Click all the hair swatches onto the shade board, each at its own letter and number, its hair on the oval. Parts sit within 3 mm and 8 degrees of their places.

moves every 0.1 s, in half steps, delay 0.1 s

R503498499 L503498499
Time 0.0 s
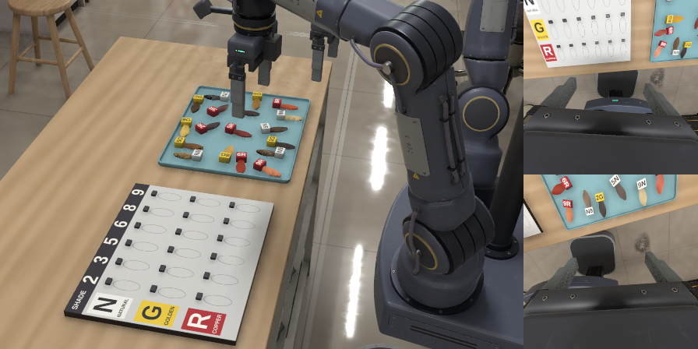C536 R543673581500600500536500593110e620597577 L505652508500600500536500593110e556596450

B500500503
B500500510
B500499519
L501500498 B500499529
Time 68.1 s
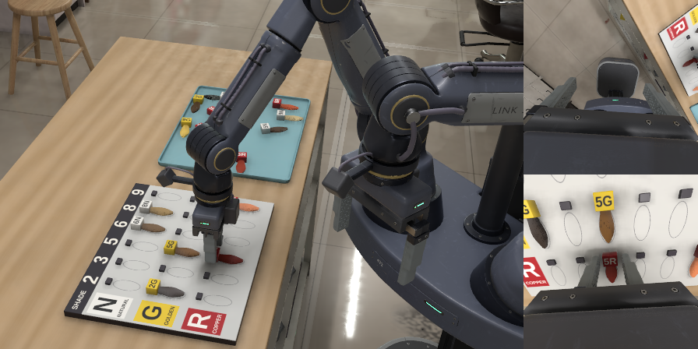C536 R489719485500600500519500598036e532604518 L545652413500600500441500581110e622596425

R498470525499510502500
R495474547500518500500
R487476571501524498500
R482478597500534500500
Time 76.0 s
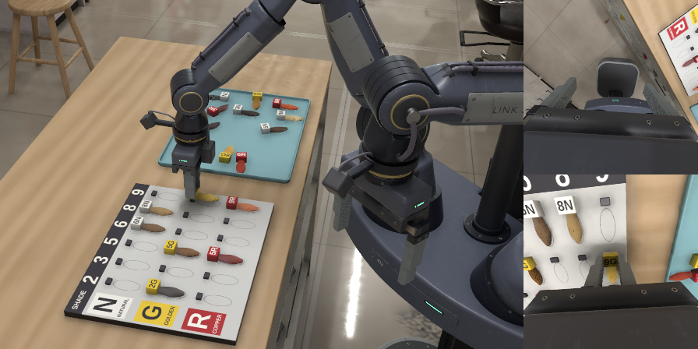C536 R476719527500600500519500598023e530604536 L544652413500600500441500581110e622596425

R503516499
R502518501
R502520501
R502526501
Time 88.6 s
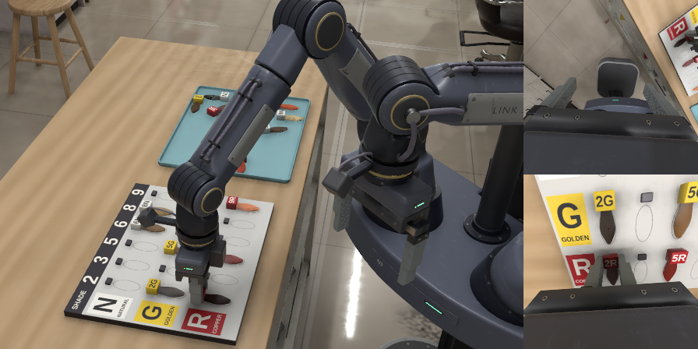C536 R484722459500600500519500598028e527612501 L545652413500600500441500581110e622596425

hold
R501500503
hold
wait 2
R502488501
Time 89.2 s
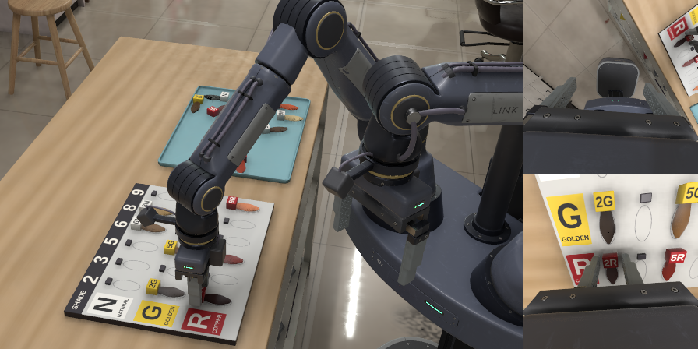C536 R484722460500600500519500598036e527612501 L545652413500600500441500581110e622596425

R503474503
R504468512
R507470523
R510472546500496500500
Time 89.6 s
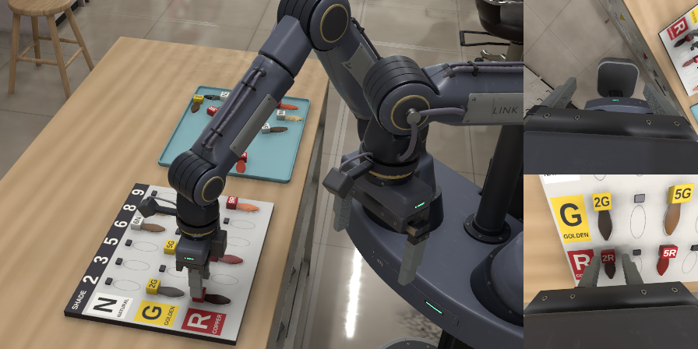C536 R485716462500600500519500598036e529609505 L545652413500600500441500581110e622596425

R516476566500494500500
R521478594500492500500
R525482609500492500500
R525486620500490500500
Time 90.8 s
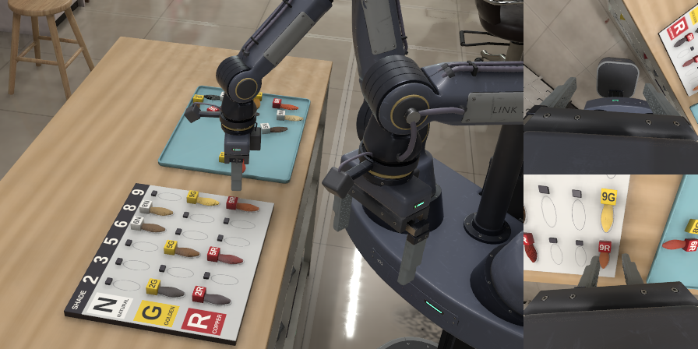C536 R500711533500600499498501600036e553597551 L545652413500600500441500581110e622596425

R527498621502490501500
R528498623503490499500
R526500623503490499500
R526502623502490501500
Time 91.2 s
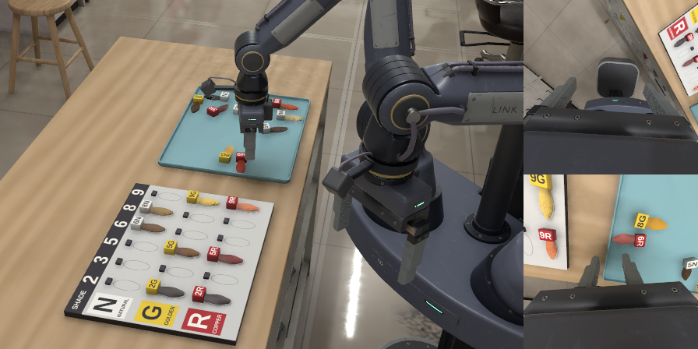C536 R505711559500600500490500600036e561596556 L544652413500600500441500581110e622596425

R528504625502490501500
R527510621500490500500
R525514616500490500500
R521516600502490501500
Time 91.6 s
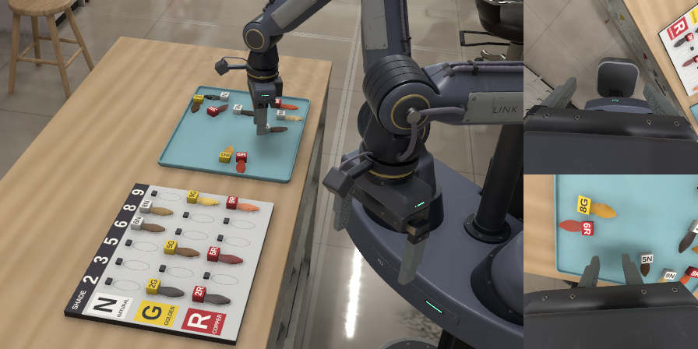C536 R511713585500600499484501599036e554597553 L545652413500600500441500581110e622596425

R518514580502492501500
R515512556502494501500
R510508533
R506504515
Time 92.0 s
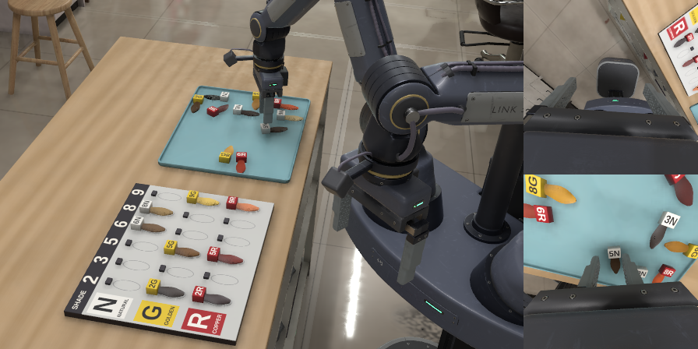C536 R514716598500600500480500598036e543600552 L544652413500600500441500581110e622596425

hold
hold
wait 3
R501498498
hold
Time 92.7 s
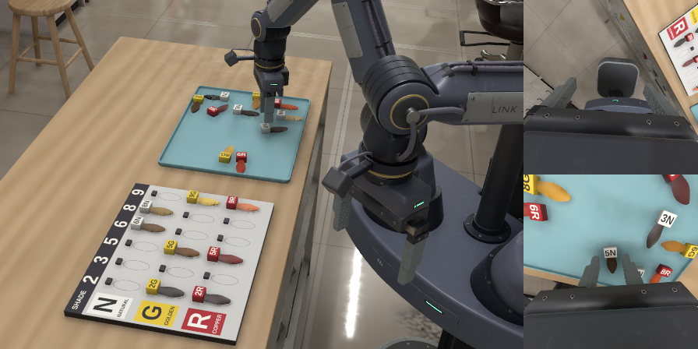C536 R514716598500600500480500598036e542600552 L544652413500600500441500581110e622596425

hold
R503498499
hold
R503500499
R502514501
R502528501
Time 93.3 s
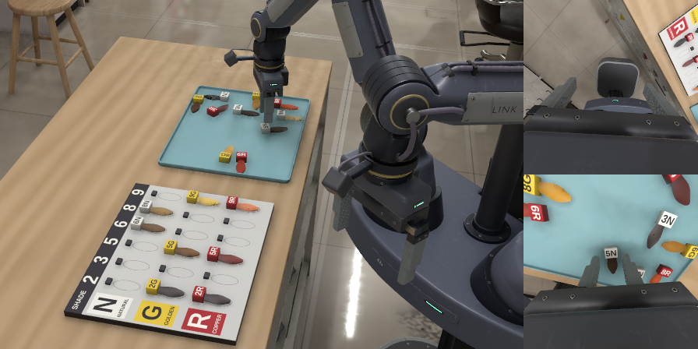C536 R514716598500600500480500598036e541601552 L544652413500600500441500581110e622596425

R502534501
R503530499
R503522499
R502512501
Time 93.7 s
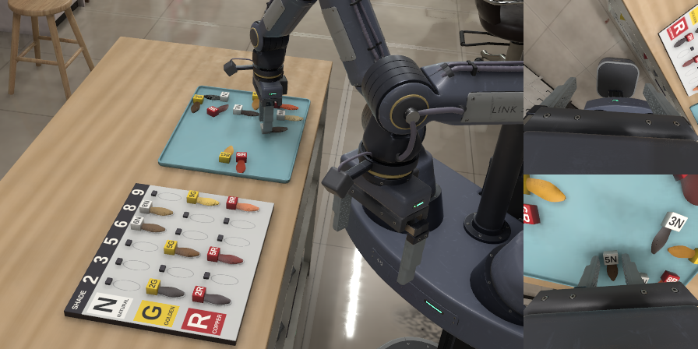C536 R514723598500600500480500598036e535604553 L544652413500600500441500581110e622596425

R502506501
hold
hold
R502498501500500500464
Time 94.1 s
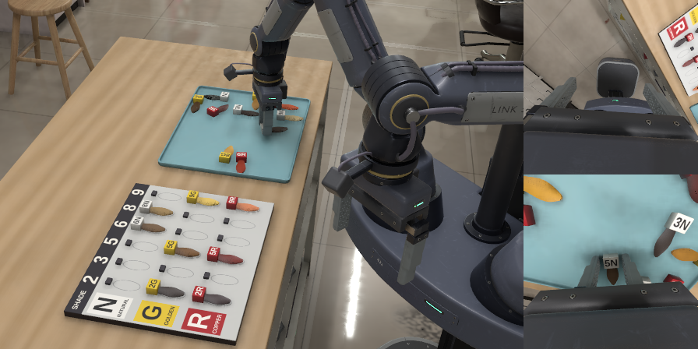C536 R514725598500600500480500598036e534605553 L544652413500600500441500581110e622596425

hold
hold
R504498499
hold
hold
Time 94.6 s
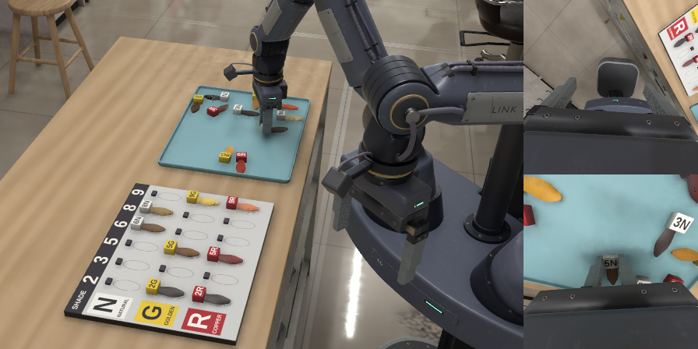C536 R514725598500600500480500598023e534605553 L544652413500600500441500581110e622596425

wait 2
R502480501
R501464498
R497458491500502500500
R489460477
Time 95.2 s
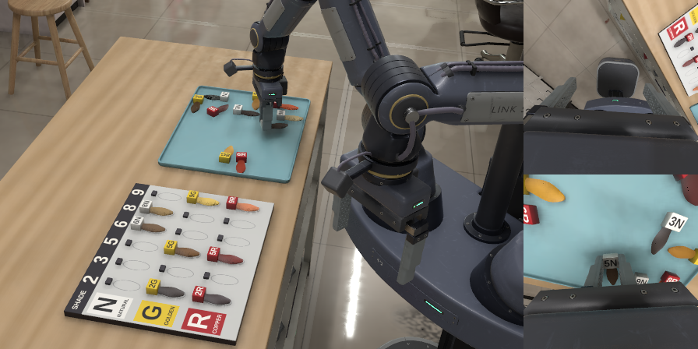C536 R513720598500600500480500598023e539602552 L544652413500600500441500581110e622596425

R477462456500504500500
R464468437500508500500
R449470413500510500500
R438474395500512500500
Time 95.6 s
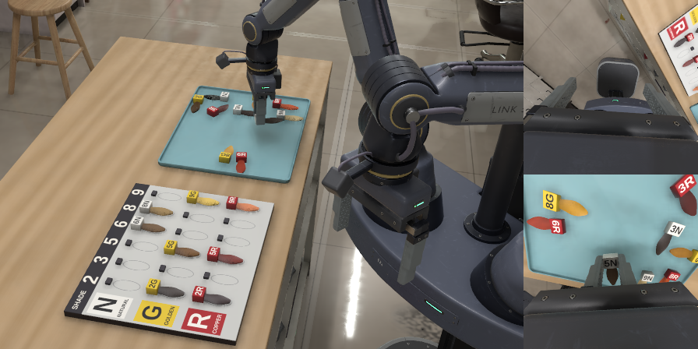C536 R507713588500600500484500599023e549598551 L544652413500600500441500581110e622596425

R432482387500512500500
R431488384498512499500
R431494384497514501500e461504453
R433498385499514502500
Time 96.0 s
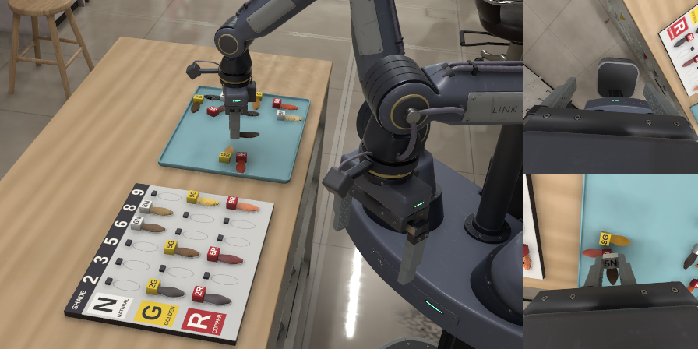C536 R492709563501600500492500600023e546598546 L544652413500600500441500581110e622596425

R431498384499512502500
R432498387497512501500
R432498387498512499500
R431498386500512500500
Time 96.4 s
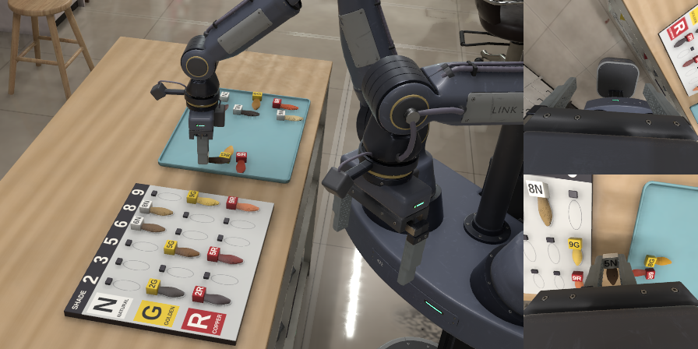C536 R477709539500600500502500600023e535601531 L544652413500600500441500581110e622596425

R432500387499512502500
R432500387499512502500
R433502385499512502500
R435508392499512502500
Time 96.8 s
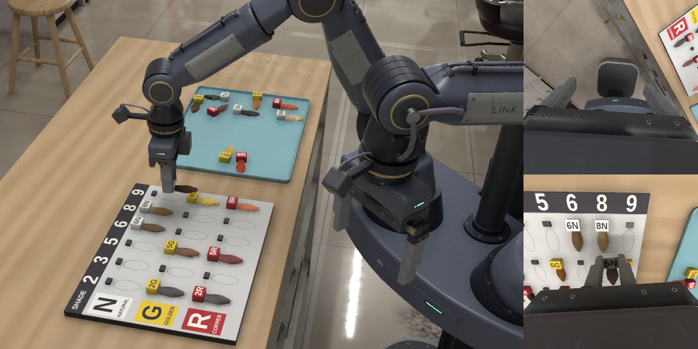C536 R461709514500600501511499599023e525609515 L545652413500600500441500581110e622596425

R446516410497510501500
R456522428498508499500e465550448
R470526450
R483524469499502502500
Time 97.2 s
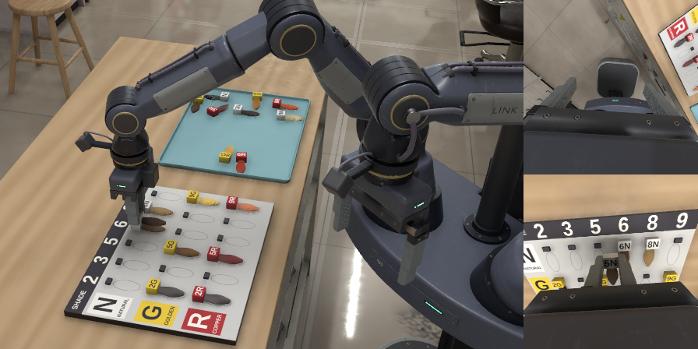C536 R450714495501600500518500598023e518619503 L544652413500600500441500581110e622596425

R494518487
R499512497
hold
hold
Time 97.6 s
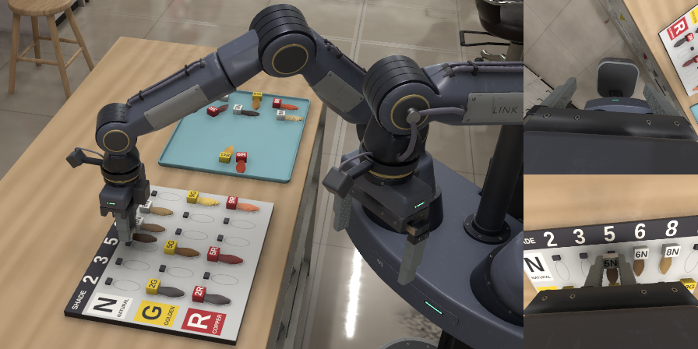C536 R448717493500600500519500598023e516621502 L545652413500600500441500581110e622596425

hold
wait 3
R503498503
hold
hold
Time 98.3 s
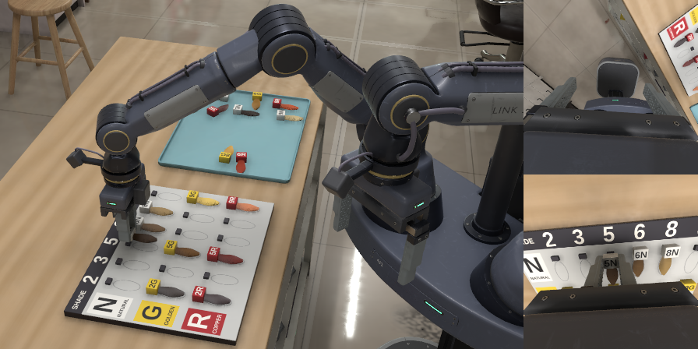C536 R448717493500600500519500598023e517620502 L545652413500600500441500581110e622596425

hold
R500508500
R500516500
R500518500
R500516500
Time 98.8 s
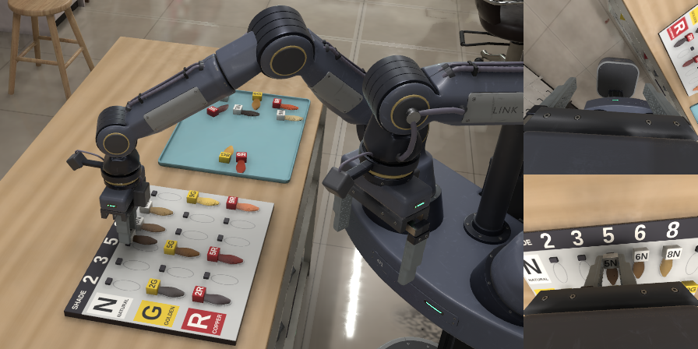C536 R448720493500600500519500598023e515622502 L544652413500600500441500581110e622596425

R502518501
R502518501
R502520501
R502526501
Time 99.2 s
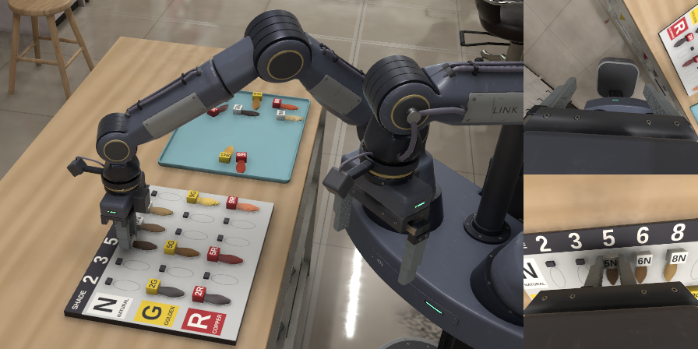C536 R448722493500600500518500598023e514623502 L545652413500600500441500581110e622596425

R502528501
hold
hold
R502512501
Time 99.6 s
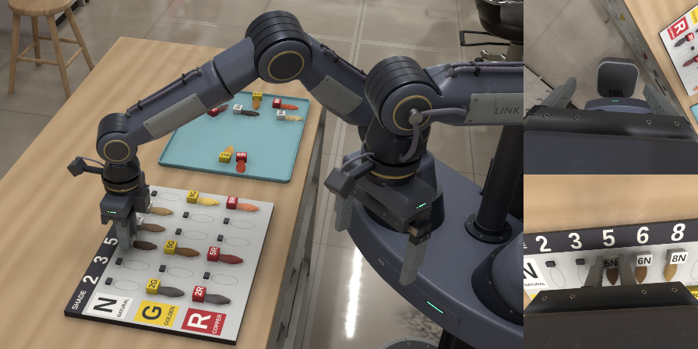C536 R448722493500600500519500598023e514623502 L545652413500600500441500581110e622596425

R502498501
R502494501
hold
hold
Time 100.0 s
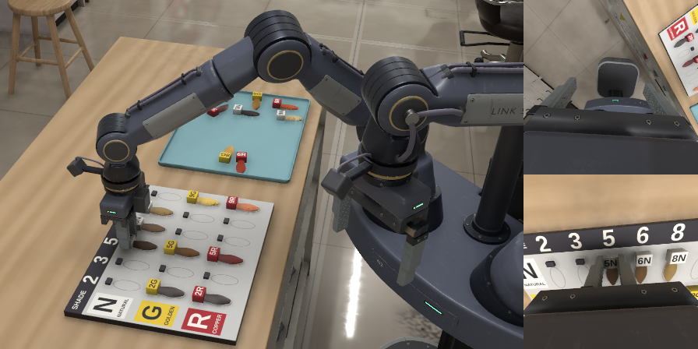C536 R448722493500600500519500598023e515623502 L544652413500600500441500581110e622596425

hold
R502494501500500500513
hold
hold
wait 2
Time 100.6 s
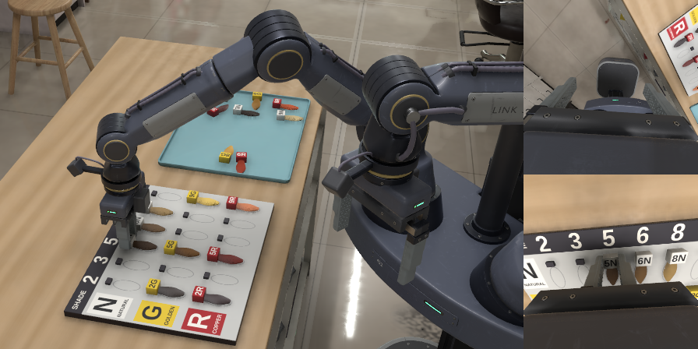C536 R448722493500600500519500598034e515622502 L544652413500600500441500581110e622596425

hold
hold
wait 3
R503500499
hold
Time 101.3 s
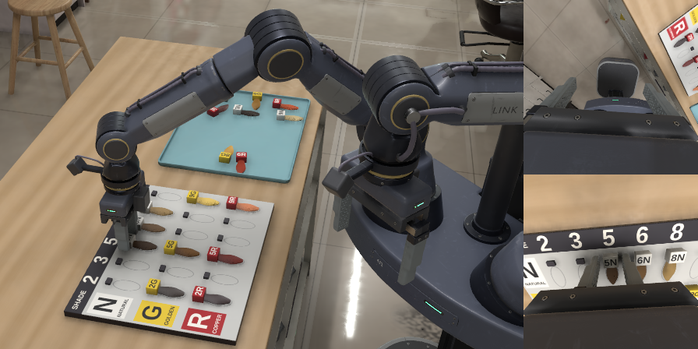C536 R448722493500600500519500598036e515622502 L545652413500600500441500581110e622596425

hold
hold
R502486501
R503474503
R504470512500498500500
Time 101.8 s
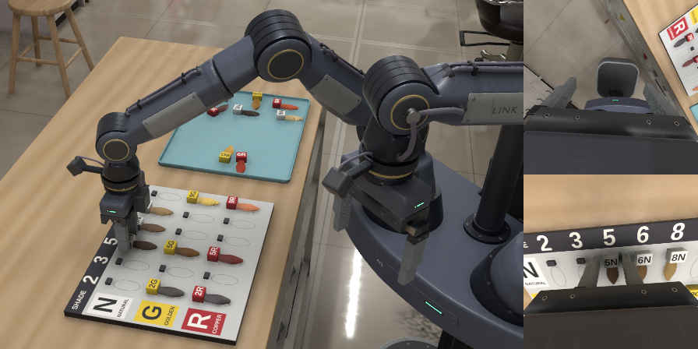C536 R448720493500600500519500598036e516621502 L544652413500600500441500581110e622596425

R509472524500496500500
R515472545500490500500
R520474566500484500500
R525478590500478500500
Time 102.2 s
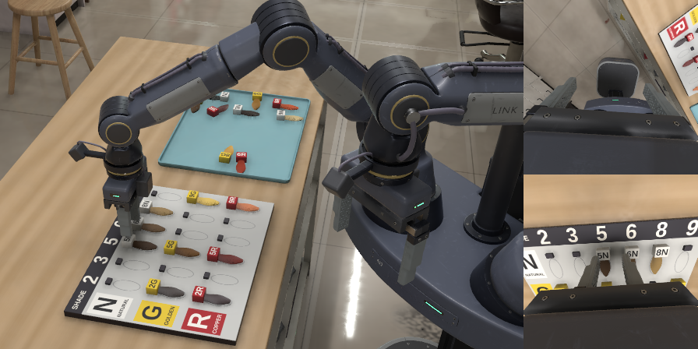C536 R450714500500600500513500599036e519616509 L544652413500600500441500581110e622596425

R530482607500474500500
R533486616500472500500
R535490623500470500500
R535494623500470500500e516482560
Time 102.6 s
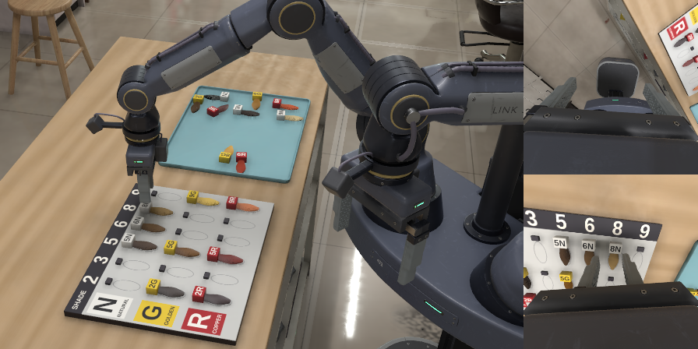C536 R456711523500600500493500600036e523609524 L545652413500600500441500581110e622596425

R534498619502472501500
R534498619502472501500
R533498623500470500500
R533498621500470500500
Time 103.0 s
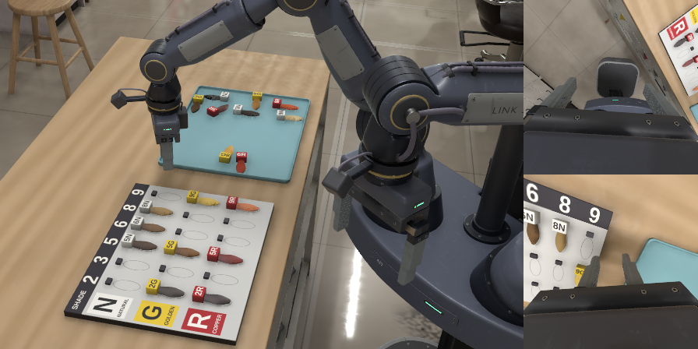C536 R463711549500600500472500596036e526606536 L544652413500600500441500581110e622596425

R534498619502470501500
R534498619502470501500
R535498621500470500500
R535500623500470500500
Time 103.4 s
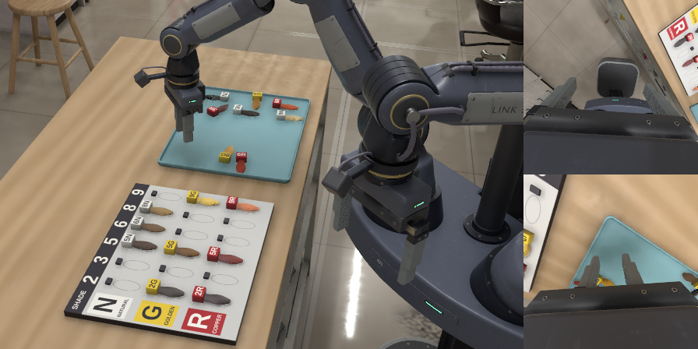C536 R470711575500600500452500588036e527607547 L544652413500600500441500581110e622596425

R534504619502472501500
R535510617502472501500
R533514615500472500500
R528516600500474500500
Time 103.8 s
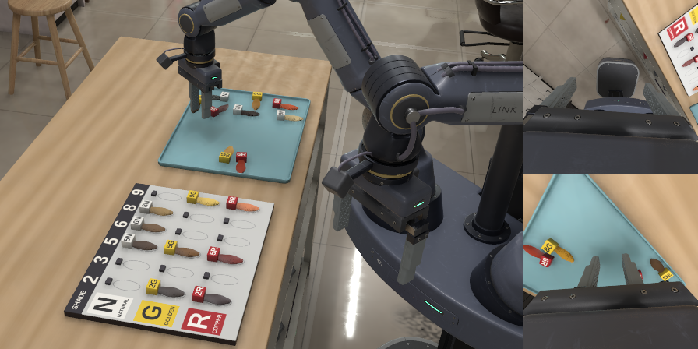C536 R477712600500600500435500576036e525612557 L544652413500600500441500581110e622596425

R523514577502480501500
R516510552502486501500
R513506532500492500500
R506502513
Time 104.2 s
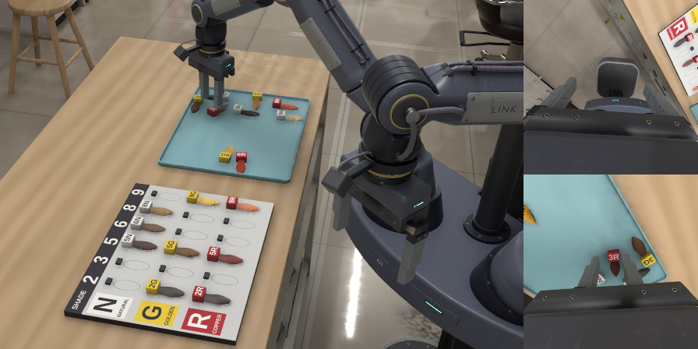C536 R481716615500600500425500566036e523617563 L544652413500600500441500581110e622596425

hold
R503498499502500501500
hold
hold
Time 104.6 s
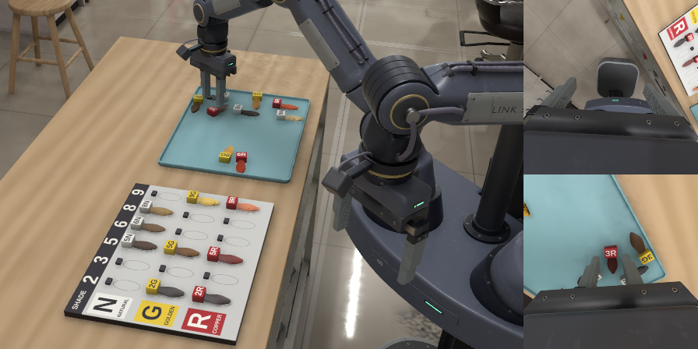C536 R482716616500600500425500566036e523617563 L544652413500600500441500581110e622596425

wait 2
R500498500
R500496500
hold
R503498499
hold
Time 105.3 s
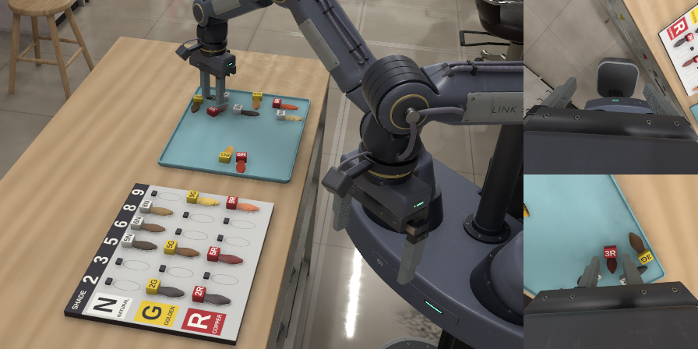C536 R481716616500600500425500566036e523617563 L544652413500600500441500581110e622596425

R503498499
R503506499
R503520499
R503532499
R503532499
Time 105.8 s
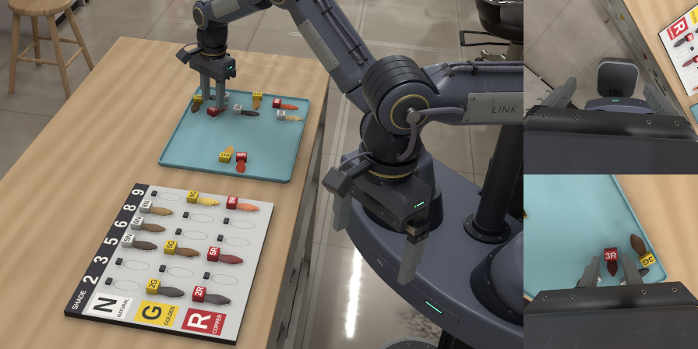C536 R481720616500600500425500566036e521618564 L544652413500600500441500581110e622596425

R503526499
R502518501
R502510501
hold
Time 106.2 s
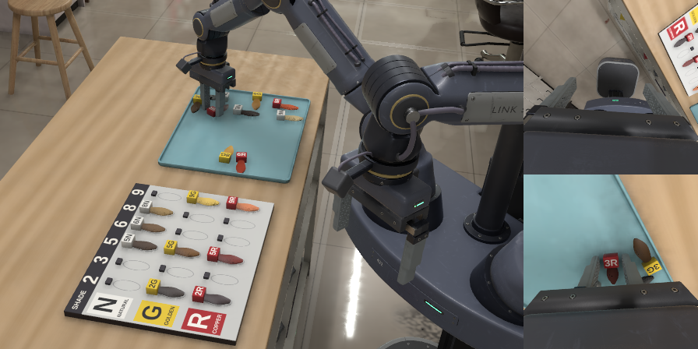C536 R481725616500600500425500566036e519620565 L544652413500600500441500581110e622596425

hold
R503496499500498500464
hold
R502498501500500500500
hold
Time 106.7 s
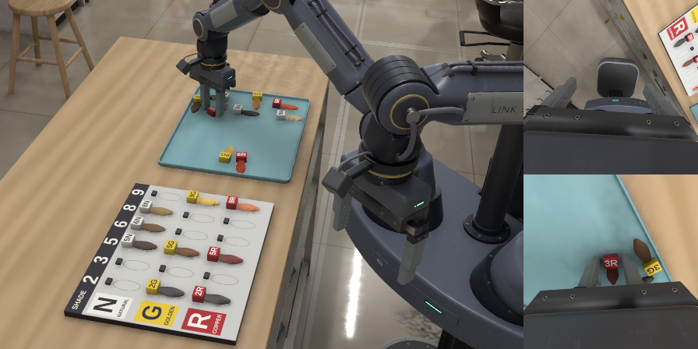C536 R481724616500600500424500565033e519621565 L544652413500600500441500581110e622596425

hold
hold
R503498499
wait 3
R503482499
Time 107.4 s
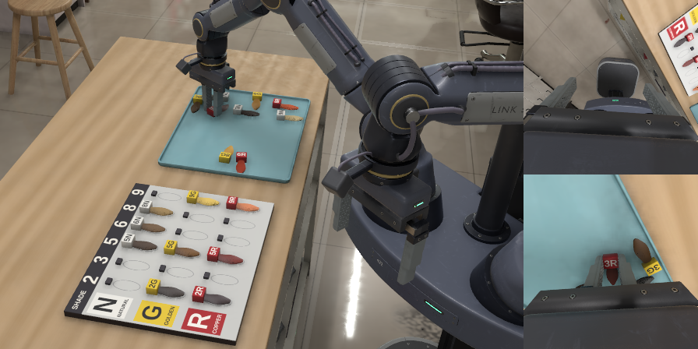C536 R481724616500600500424500566023e519621565 L544652413500600500441500581110e622596425

R503464499
R503456491500502500500
R504460476500506500500
R503462453500510500500e520466466
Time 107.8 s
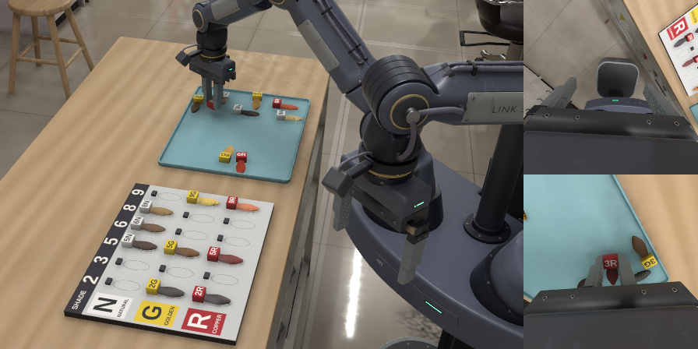C536 R481717614500600500426500567023e523616562 L544652413500600500441500581110e622596425

R506466430500514500500e527460458
R506470405500520500500
R506474386500524500500
R508480376498524499500
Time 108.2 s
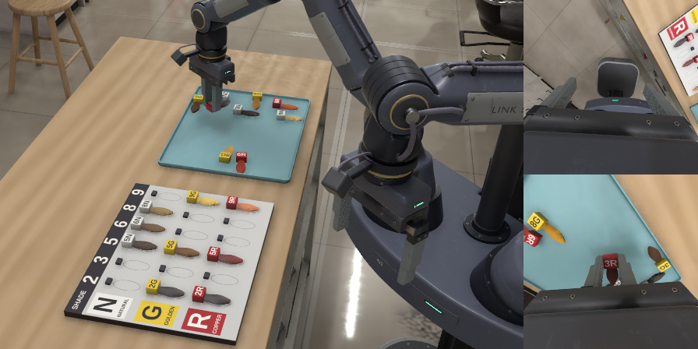C536 R482711595500600501436499577023e531607553 L544652413500600500441500581110e622596425

R509488372498526499500
R509494372500528500500
R507496372500528500500
R506498374498526499500
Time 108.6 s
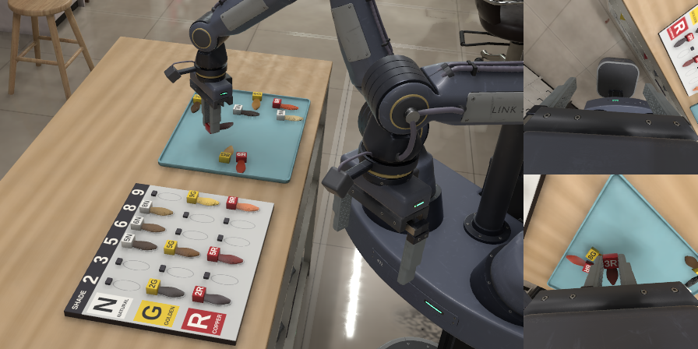C536 R483709567500600501452499587023e540600548 L544652413500600500441500581110e622596425

R507498372498528499500
R507498372500528500500
R506498374500528500500
R506498374498528499500
